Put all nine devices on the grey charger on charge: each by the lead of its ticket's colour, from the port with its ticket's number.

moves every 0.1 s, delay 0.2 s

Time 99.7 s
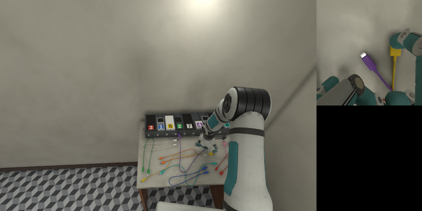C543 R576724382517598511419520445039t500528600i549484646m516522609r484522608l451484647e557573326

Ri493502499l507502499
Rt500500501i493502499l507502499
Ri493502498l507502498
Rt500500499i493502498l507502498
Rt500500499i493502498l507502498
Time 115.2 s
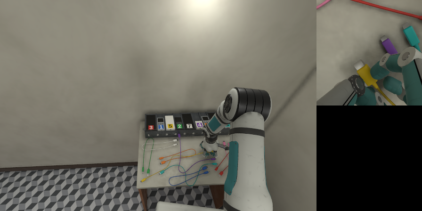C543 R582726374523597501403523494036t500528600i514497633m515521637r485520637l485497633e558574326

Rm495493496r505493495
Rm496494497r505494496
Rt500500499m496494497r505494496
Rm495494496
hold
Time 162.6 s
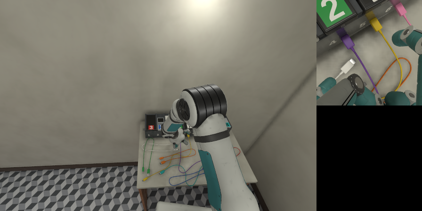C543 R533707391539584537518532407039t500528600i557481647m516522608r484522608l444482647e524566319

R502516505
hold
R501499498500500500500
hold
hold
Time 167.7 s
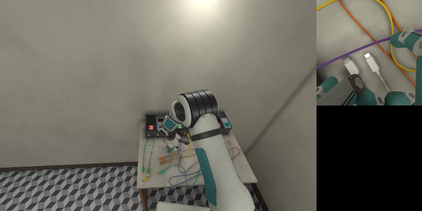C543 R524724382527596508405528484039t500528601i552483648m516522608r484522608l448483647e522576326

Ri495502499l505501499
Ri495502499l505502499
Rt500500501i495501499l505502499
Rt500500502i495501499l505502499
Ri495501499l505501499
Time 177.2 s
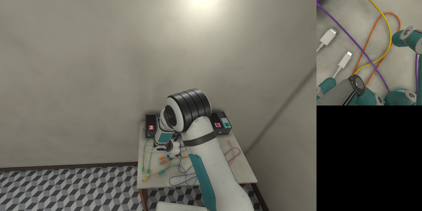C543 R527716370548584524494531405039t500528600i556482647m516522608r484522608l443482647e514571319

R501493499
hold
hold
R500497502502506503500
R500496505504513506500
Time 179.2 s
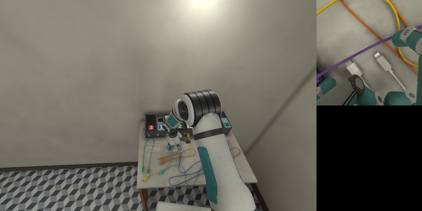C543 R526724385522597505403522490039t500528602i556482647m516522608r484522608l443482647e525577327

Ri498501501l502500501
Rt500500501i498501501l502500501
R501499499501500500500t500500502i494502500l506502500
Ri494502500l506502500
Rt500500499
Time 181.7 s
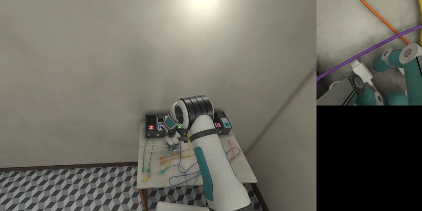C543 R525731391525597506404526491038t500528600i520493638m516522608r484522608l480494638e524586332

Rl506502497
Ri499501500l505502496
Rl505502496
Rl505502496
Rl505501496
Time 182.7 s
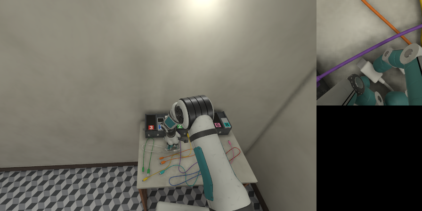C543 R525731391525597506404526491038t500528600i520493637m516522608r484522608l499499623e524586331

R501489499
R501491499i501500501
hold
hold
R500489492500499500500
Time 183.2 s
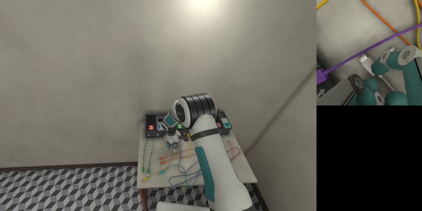C543 R525727391525597506404526491038t500528599i517494636m516522608r484522608l502500620e524583330

R500481486500498500500
R500488485498495502500t500500501
R501500488496492503500
R502503494497494502500
R501501497
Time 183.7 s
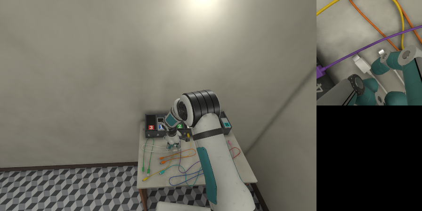C543 R525723386523597505404523483038t500528600i517494636m516522608r484522608l502500620e525577327

hold
hold
Ri494502502l509503498
Ri519494508l496499508
Ri520494508l485496514
Ri520493508l485496514
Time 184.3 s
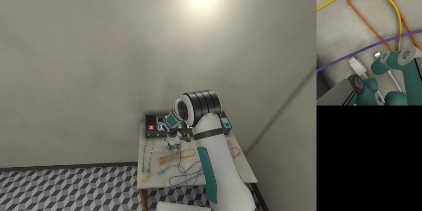C543 R525723385522597504404523481038t500528600i516495638m516522608r484522608l506501620e525577327

Ri520493504l483495513
Ri519494502l482494511
Ri517495500l481494510
Ri512496500l480494509
Rl480493507
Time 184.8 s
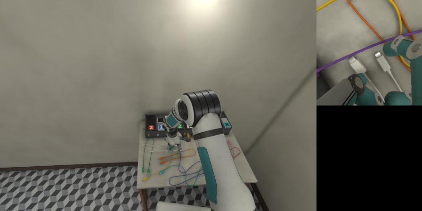C543 R525723385522597504404523481038t500528600i547485647m516522608r484522608l483495639e525577327

Rl481494504
Rl483494502
Rl484495500
Rl490497499
Rl490497499
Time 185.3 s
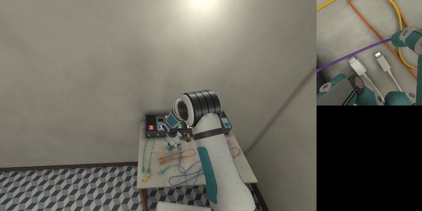C543 R525723385522597504404523481038t500528600i555482647m516522608r484522608l458486647e525577327

hold
hold
hold
hold
hold
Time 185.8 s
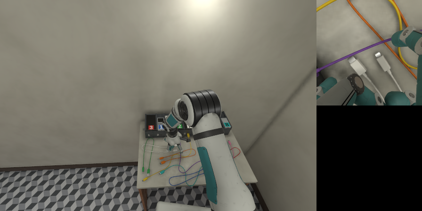C543 R525723385522597504404523481038t500528600i556482647m516522608r484522608l444482647e525577327

hold
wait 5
Ri495502500l505501500
Ri498501501l502501501
Ri495502500l504501501
Ri494502499l506502499
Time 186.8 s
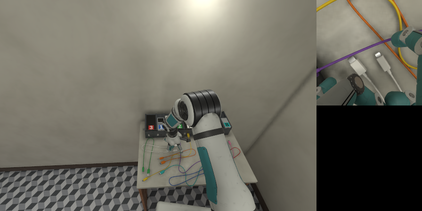C543 R525723385522597504404523481038t500528600i553483647m516522608r484522608l446483647e525577327

Ri494502499l507502499
Ri494502499l506502499
Ri494502499l506502499
Ri494502499l506502499
Ri494502499l506502499
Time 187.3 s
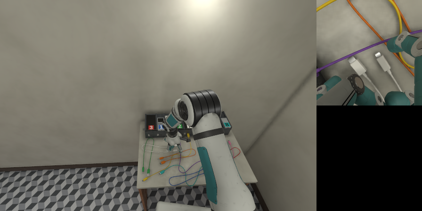C543 R525723385522597504404523481038t500528600i547485646m516522608r484522608l453485646e525577327

Ri494502499l506502499
Ri494502499l506502499
Ri494502498l506502498
R501500501i492503498l508503498
R501508508500499500500i492503497l508503497
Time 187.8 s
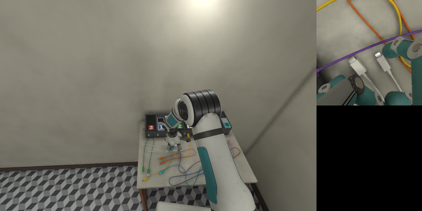C543 R525723385522597504404523481038t500528600i538488645m516522608r484522608l461488645e525577327

R500515515500498500500i492503497l508503497
R500514512i492502497l508502497
R501509504501498500500i492502497l508502497
R501507499i492502496l508502496
R501507498i492503496l508503496
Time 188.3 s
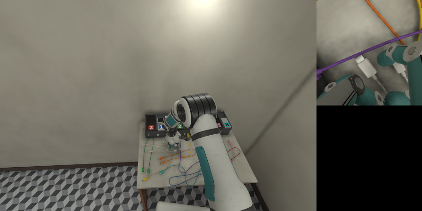C543 R525729390522597505405523479038t500528600i526491641m516522608r484522608l474491640e525584331

R501505499i493503496l507503496
R501503499i493503496l507502496
Ri493503495l507502495
Ri493503495l507502495
Ri493502495l507502495
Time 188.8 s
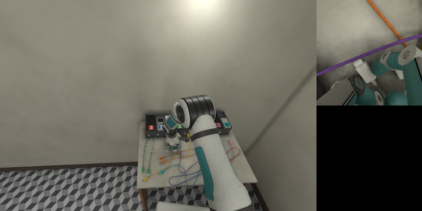C543 R525732390522597506405523478038t500528600i515495634m516522608r484522608l484495634e524586332

Ri493501495l507502495
R501498499i485503487l515504487
R501496499
R501494499
R501491499
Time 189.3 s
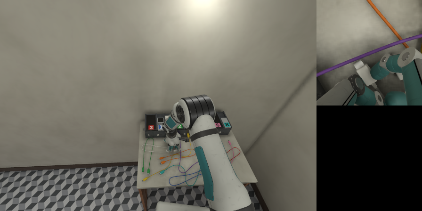C543 R525732390522597506405523478038t500528600i514498632m516522608r484522608l485497632e525585331

R501490499
R500489499
R500490499
R501494499
hold
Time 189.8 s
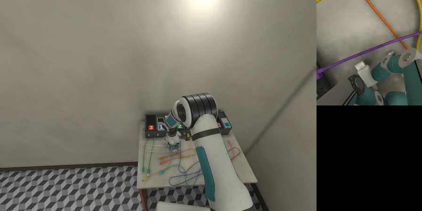C543 R525727390522597506405523478038t500528600i514499632m516522608r484522608l485498632e525582330

hold
hold
Rm495493503r505493503
Rm496495504r503495504
Rm504505508r496504508
Rm507509509r493508509
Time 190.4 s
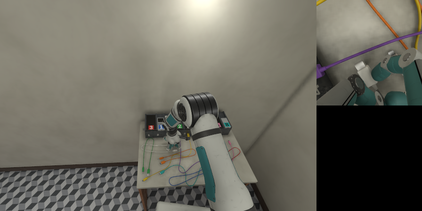C543 R525727390522597506405523478034t500528600i514499632m514519610r486520610l485498632e525581330

Rm507510509r493509509
Rm504506507r496506507
Rm503504506r497504507
Rm503503506r498504506
Rm503503506r498504506
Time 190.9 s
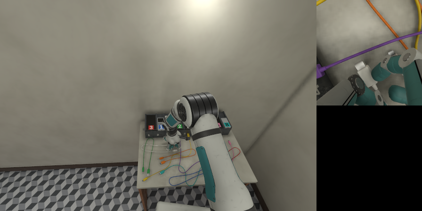C543 R525727390522597506405523478047t500528600i514499632m520527621r480527621l485498632e525581330

hold
hold
R500497499t500500499i490500493m501502503r498502503l510501493
R500495499t500500498m501502503
R501496499m501502503r498502503
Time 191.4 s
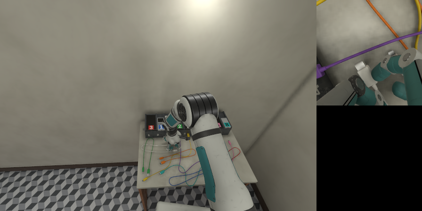C543 R525727390522597506405523478054t500528600i514499632m523531629r478531628l485498632e525581330

R501498499m501502503r498502503
Rt500500501m501502503
Ri492500494m502502503r499502503l508501494
Rm497497502r503497502
Rt500500501m497497502r503497502
Rm497497502r502496502
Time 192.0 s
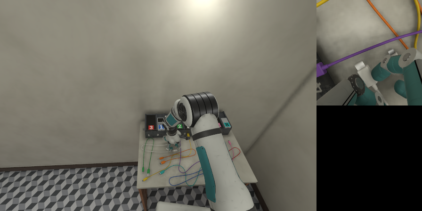C543 R525726390522597506405523478060t500528599i514499632m525535634r475535633l485498632e525581329

Rm497495501r502496502
Rm497495500r503495501
Rm496494499r504495500
Rm496494499r504495499
Rt500500499m496494499r504494499
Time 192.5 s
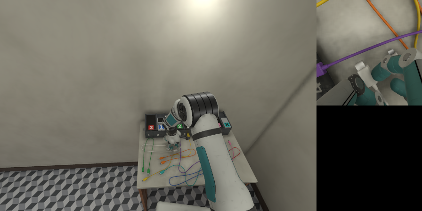C543 R525726390522597506405523478051t500528600i514499632m522530636r478530636l485498632e525581329

Rm496494499r504494499
hold
hold
Rt500500501m497496501r503496501
hold
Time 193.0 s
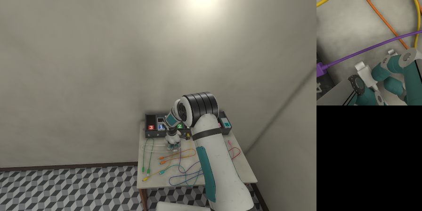C543 R525726390522597506405523478038t500528599i514499632m516521635r484522635l485498632e525581329

Rm495494497r505494497
Rt500500499m495493495r505493495
Rt500500498m495493495r505493495
Rm496494496r504494496
Rm496494495r505494496
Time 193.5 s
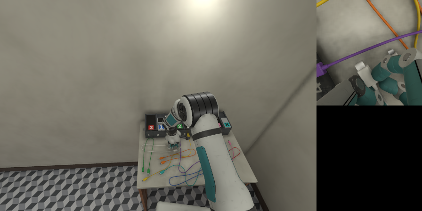C543 R525726390522597506405523478028t500528600i514499632m511516633r488516633l485498632e525581329

Rt500500501m495494495r505494495
hold
hold
Rt500500501
hold
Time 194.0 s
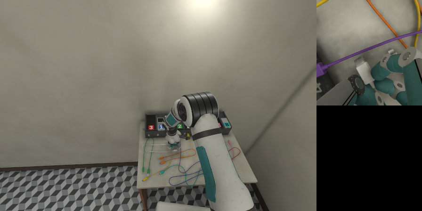C543 R525726390522597506405523478021t500528599i514497632m509511630r491511630l485497632e525581329

hold
Rt500500499
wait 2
R500490495500494501500
R501479490501487501500
R512471487502478501500
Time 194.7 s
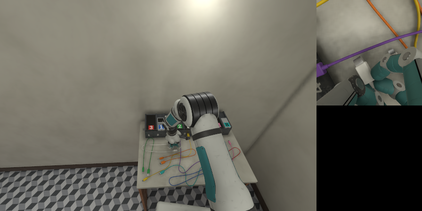C543 R525725389522597506405523477020t500528599i514497632m508510630r491510630l485497632e525579328

R526470487503469501500
R541479493504464501500
R550491499505463500500
R551499502506465498500
R546500502506468497500
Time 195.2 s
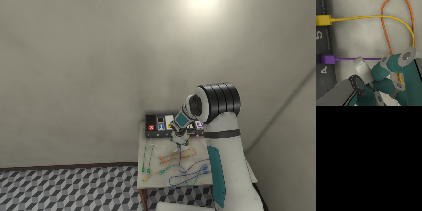C543 R535713385515597519425523439020t500528599i514497632m508510630r491510630l485497632e534565321

R537500501507475498500
R530499502507481498500
R527499502506483498500
R531500502506483497500
R538501504506482495500
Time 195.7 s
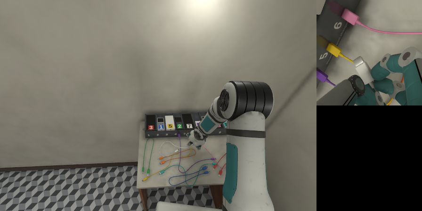C543 R557713387504593536467535412020t500528599i514497632m508510630r491510630l485497632e550564319

R546502506508482493500
R547506510508485494500
R537515519506492496500
R522522525504498498500
R507520523502499499500
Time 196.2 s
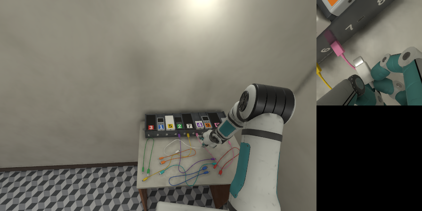C543 R580716392499588548501548412020t500528599i514497632m508510630r491510630l485497632e567571321

R498513517501499499500
R496506508
hold
hold
hold
